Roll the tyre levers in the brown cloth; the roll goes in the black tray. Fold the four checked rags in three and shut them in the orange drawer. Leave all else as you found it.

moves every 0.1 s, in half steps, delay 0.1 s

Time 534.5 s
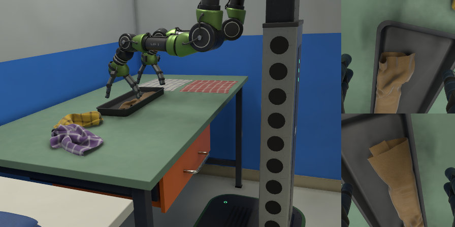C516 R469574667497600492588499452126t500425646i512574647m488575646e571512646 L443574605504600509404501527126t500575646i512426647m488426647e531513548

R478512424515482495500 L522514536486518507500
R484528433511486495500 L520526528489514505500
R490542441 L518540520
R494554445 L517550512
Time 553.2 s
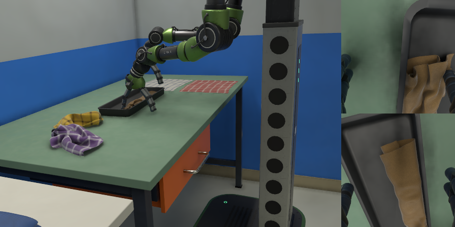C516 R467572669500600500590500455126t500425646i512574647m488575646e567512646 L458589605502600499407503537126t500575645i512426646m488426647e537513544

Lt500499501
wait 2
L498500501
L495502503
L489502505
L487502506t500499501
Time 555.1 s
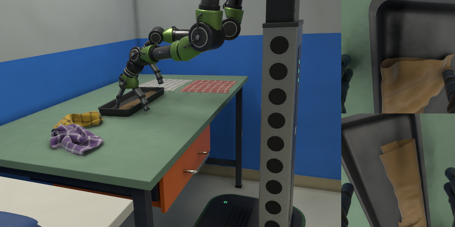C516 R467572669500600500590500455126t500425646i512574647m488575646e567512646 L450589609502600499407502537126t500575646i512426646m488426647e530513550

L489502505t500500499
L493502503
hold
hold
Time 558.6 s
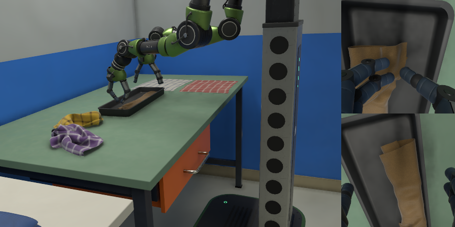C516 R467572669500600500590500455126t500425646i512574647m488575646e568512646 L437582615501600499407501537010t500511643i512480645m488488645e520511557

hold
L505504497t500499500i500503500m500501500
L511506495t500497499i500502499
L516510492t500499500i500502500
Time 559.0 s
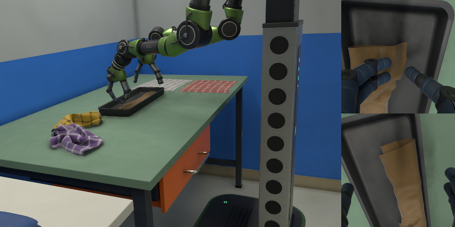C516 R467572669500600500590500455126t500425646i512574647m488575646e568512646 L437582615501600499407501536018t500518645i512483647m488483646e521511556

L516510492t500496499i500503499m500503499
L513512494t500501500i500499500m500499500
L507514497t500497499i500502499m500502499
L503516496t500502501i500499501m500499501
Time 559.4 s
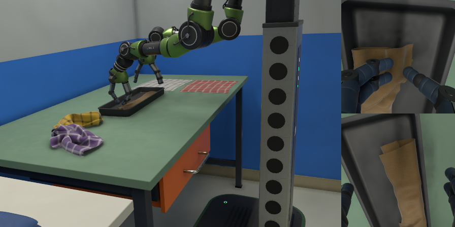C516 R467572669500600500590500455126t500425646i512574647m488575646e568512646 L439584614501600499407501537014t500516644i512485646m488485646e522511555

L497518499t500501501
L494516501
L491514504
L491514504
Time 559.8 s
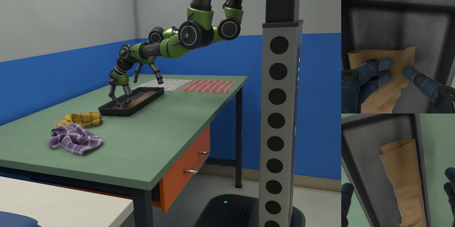C516 R467572669500600500590500455126t500425646i512574647m488575646e568512646 L439587614501600499407501537016t500517645i512484647m488484647e521511556

L491514504
hold
hold
L500500500
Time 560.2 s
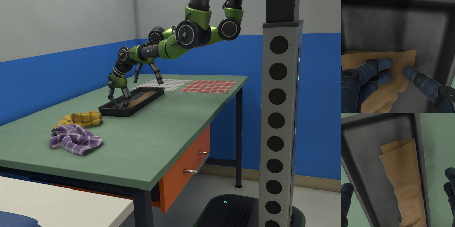C516 R467572669500600500590500455126t500425646i512574647m488575646e568512646 L437589614501600499407501537016t500517645i512484647m488483647e519511557

Lm500501500
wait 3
L502500499
L502502499
hold
L502502499
L502504499
Li500501500
hold
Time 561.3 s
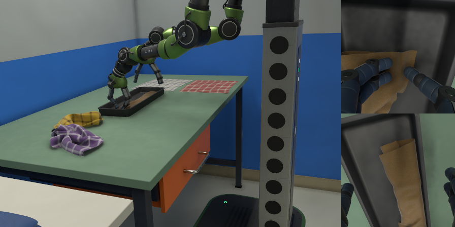C516 R467572669500600500590500455126t500425646i512574647m488575646e568512646 L437589614501600499407501537015t500517645i512484647m488484647e519510557

hold
Lt500501501
Lt500496500i500505500m500505500
hold
L502504499t500495500i500505500m500505500
Lt500496500i500505500m500505500
Lt500496500i500505500m500506500
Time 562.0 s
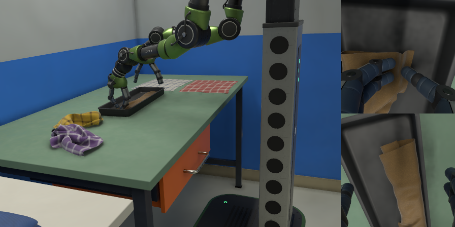C516 R467572669500600500590500455126t500425646i512574647m488575646e568512646 L437589615501600499407501536007t500513645i512488647m488488647e519510558

Lt500496500i500505500m500506500
L501504497t500496500i500506499m500506499
Lt500495500i500506499m500507499
L501504497t500495500i500506500m500507499
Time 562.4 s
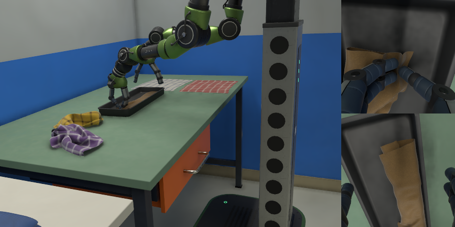C516 R467572669500600500590500455126t500425646i512574647m488575646e568512646 L437589615501600499407501537000t500509646i512492647m488492647e519510558

Lt500500499i500502499m500507499
Lt500493497i500507497m500507497
Lt500486494i500511495m500512495
L501504497t500481492i500515494m500514493
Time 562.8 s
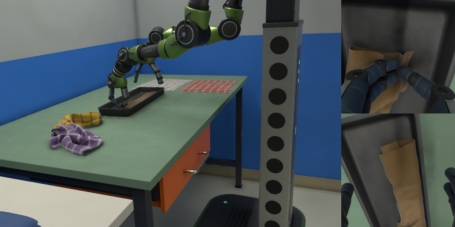C516 R467572669500600500590500455126t500425646i512574647m488575646e567512646 L437589615501600499407501537000t500509646i512493647m488494648e519510558

hold
Lm500514493
hold
L502504499i500514493
hold
L500504500
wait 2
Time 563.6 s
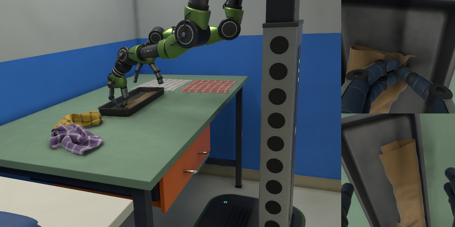C516 R467572669500600500590500455126t500425646i512574647m488575646e568512646 L436589615501600499407501536000t500507646i512493647m488495648e518510558

hold
hold
L501506497
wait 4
L502500499
L504498498
L505492497
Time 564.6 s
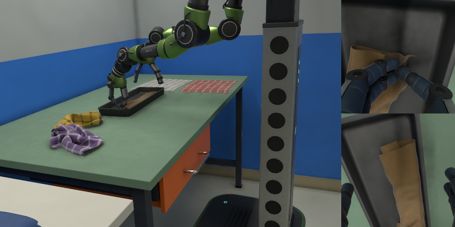C516 R467572669500600500590500455126t500425646i512574647m488575646e567512646 L436589615501600499407501536000t500506646i512493647m488495648e518510558

L507484497
L510474498503502501500
L513468499
L517464499t500485492
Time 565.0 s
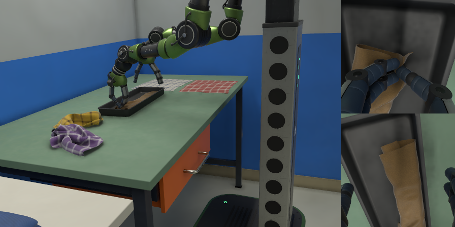C516 R466572669500600500590500455126t500425646i512574647m488575646e568512646 L437587615500600500407501537000t500506646i512493647m488495647e520511557

L521464497
L522464496
L524466495
L526468494
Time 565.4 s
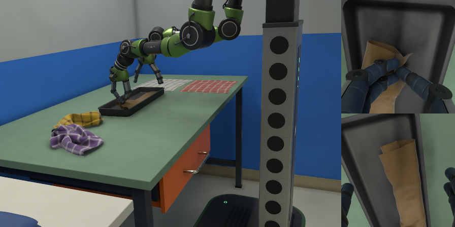C516 R467572669500600500590500455126t500425646i512574647m488575646e568512646 L440580614500600500407500537000t500506646i512493647m488495647e524512554

L526468494
L522470496
L521476497
L514482498
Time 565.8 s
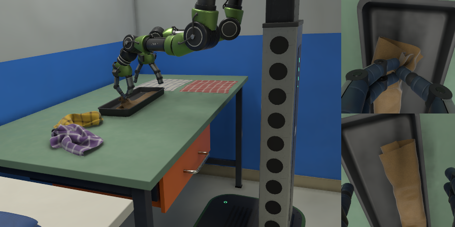C516 R467572669500600500590500455126t500425646i512574647m488575646e568512646 L444576614500600500407500537000t500506645i512494647m488495647e527512552

L510488498
hold
hold
hold
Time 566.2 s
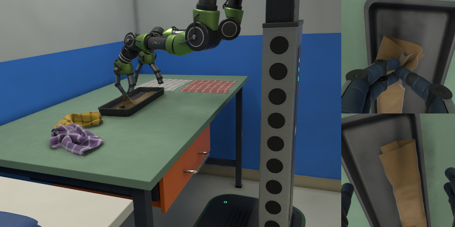C516 R467572669500600500590500455126t500425646i512574647m488575646e568512646 L445574613500600500407500537000t500506645i512494647m488495647e528512551

L502498499
L502496499
L504496498
L505494497
L508492494
L510490493
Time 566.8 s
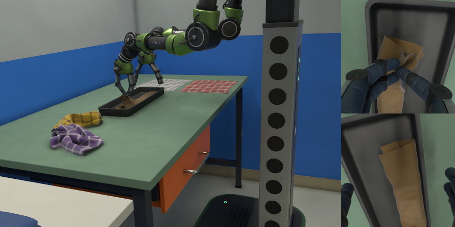C516 R467572669500600500590500455126t500425646i512574647m488575646e568512646 L445574613500600500407500537000t500506645i512494647m488495647e528513551

L512490492
L510490493
L510488493
L512490492
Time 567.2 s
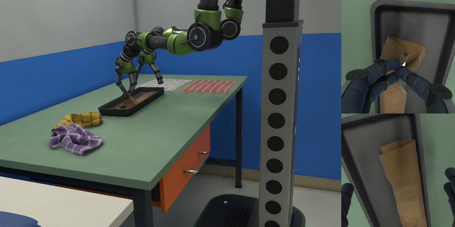C516 R467572669500600500590500455126t500425646i512574647m488575646e568512646 L447573612500600500407500537000t500506645i512494647m488495647e529513550

L512490492
L512490492
L512490492
L512490492
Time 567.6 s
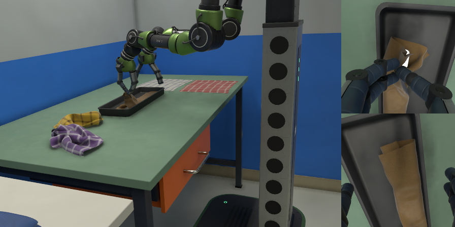C516 R467572669500600500590500455126t500425646i512574647m488575646e568512646 L449571611500600500407500537000t500506645i512494647m488495647e531513548

L512490492
L514492493
L514492493
L514492493
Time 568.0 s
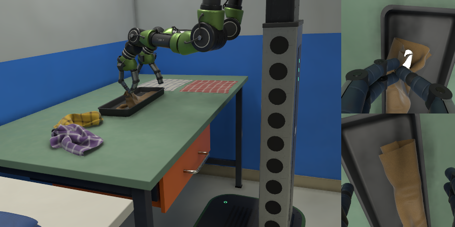C516 R467572669500600500590500455126t500425646i512574647m488575646e568512646 L450570610500600500407500537000t500506645i512494647m488495647e533513547

L514492493
L514492493
L514492493
L514494493
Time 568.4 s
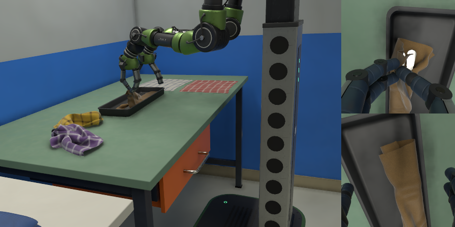C516 R467572669500600500590500455126t500425646i512574647m488575646e568512646 L452569609500600500407500537000t500506645i512494647m488495647e534513546

L514494493
L513494494
L509494496
L507496497
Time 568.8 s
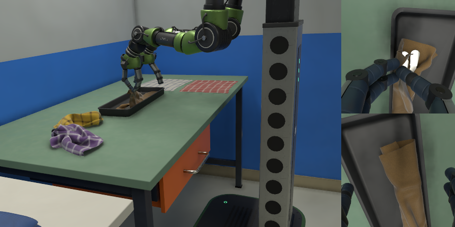C516 R467572669500600500590500455126t500425646i512574647m488575646e568512646 L454568608500600500407500537000t500506645i512494647m488495647e536513545

L505498497
hold
hold
hold
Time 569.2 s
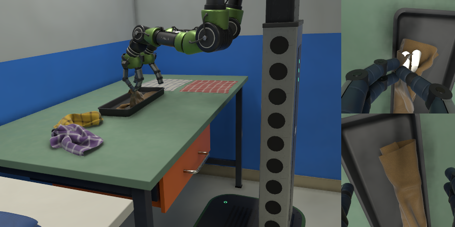C516 R467572669500600500590500455126t500425646i512574647m488575646e568512646 L455567608500600500407500537000t500506645i512494647m488495647e536513544

L504500498
L507500497
L514500493
L520500491
L527502487
L533504485
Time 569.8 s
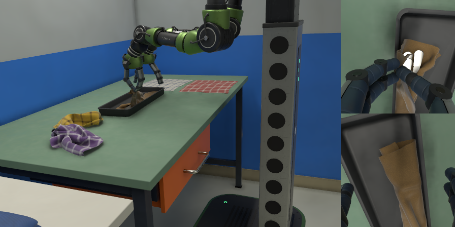C516 R467572669500600500590500455126t500425646i512574647m488575646e568512646 L457568607500600500407500537000t500506645i512494647m488495647e538513543

L536506483
L538508482
L536512483
L536518483
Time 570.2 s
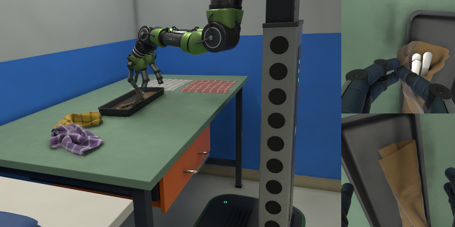C516 R467572669500600500590500455126t500425646i512574647m488575646e568512646 L462569605500600500407500537000t500506645i512494647m488495647e542513539

L534520484
L534524484
L533526485
L531528486
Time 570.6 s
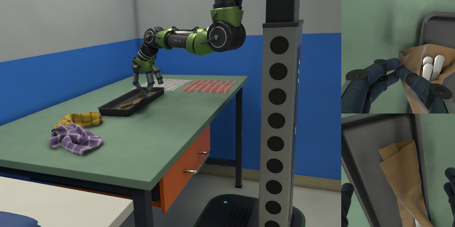C516 R467572669500600500590500455126t500425646i512574647m488575646e567512646 L467572602500600500407500537000t500506645i512494647m488495647e546513535

L526530485
L523532487
L519534489
L517536490
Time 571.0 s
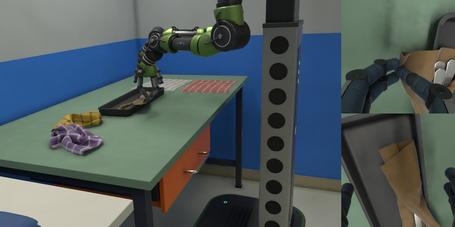C516 R467572669500600500590500455126t500425646i512574647m488575646e567512646 L472577600500600500407500537000t500506645i512494647m488495647e549512532

L515532491
L514528493
L511520495
L507512497
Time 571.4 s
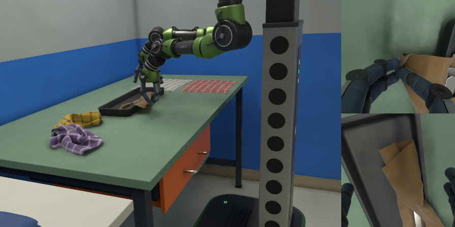C516 R467572669500600500590500455126t500425646i512574647m488575646e567512646 L474582599500600500407500537000t500506645i512494647m488495647e550512531

L505506497
hold
hold
hold
